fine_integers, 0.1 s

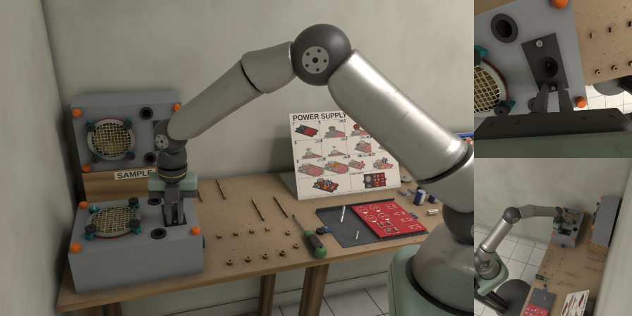R 645 -41 138, 0 -1 -100, -92 -39 0, 16. Base. Camera 295 597 670, 26 -85 -45, -95 -31 4
64499,-4144,13836,26164,-17352,93,1624,0,0,0

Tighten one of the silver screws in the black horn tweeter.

64508,-4150,13816,29350,-11150,-37,1624,-6,-3,0
